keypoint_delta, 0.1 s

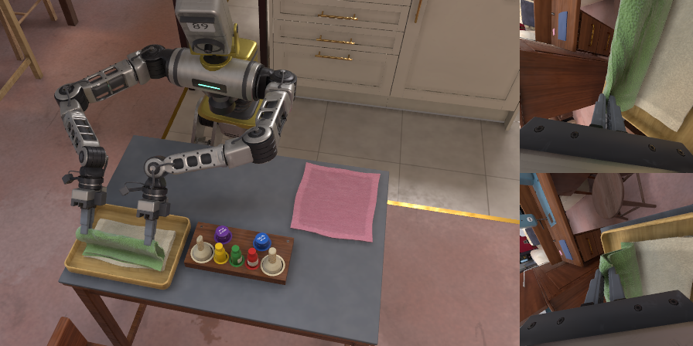R -530 1185 773, -15 71 -69, 16 71 69, 10. L -343 1184 731, -15 71 -69, 15 71 69, 4. Base. Camera 1300, -2 77 63, 100 3 0

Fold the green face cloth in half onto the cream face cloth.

R501505506501503502500497496 L502505507499497496500503502 B500500500
